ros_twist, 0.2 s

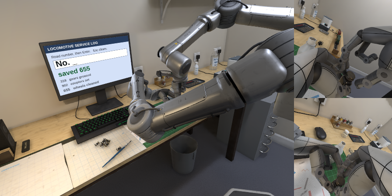R 513 143 140, 1 0 -100, 66 -75 1, 33, tips 14 25 134, 25 74 135, 6 75 134, -11 43 72. L 515 143 108, -87 -27 -42, -30 95 1, 19, tips 15 -32 134, 25 -66 136, 8 -67 136, -11 -47 60. Camera -21 658 505, 76 -48 -44, -56 -83 -8

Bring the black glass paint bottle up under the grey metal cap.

right_twist: {linear: {x: 0.000, y: 0.000, z: 0.000}, angular: {x: 0.00, y: 0.00, z: 0.00}}
right_gripper: {position: 0.034}
right_thumb: {thumb_x: -0.001, thumb_y: 0.011, thumb_z: 0.003}
right_index: {index_x: 0.002, index_y: -0.010, index_z: 0.003}
right_middle: {middle_x: 0.002, middle_y: -0.004, middle_z: 0.004}
right_ring: {ring_x: 0.000, ring_y: 0.000, ring_z: 0.000}
left_twist: {linear: {x: 0.000, y: 0.000, z: 0.000}, angular: {x: 0.00, y: 0.00, z: 0.00}}
left_gripper: {position: 0.004}
left_thumb: {thumb_x: 0.000, thumb_y: 0.000, thumb_z: 0.000}
left_index: {index_x: 0.000, index_y: 0.000, index_z: 0.000}
left_middle: {middle_x: 0.000, middle_y: 0.000, middle_z: 0.000}
left_ring: {ring_x: 0.000, ring_y: 0.000, ring_z: 0.000}
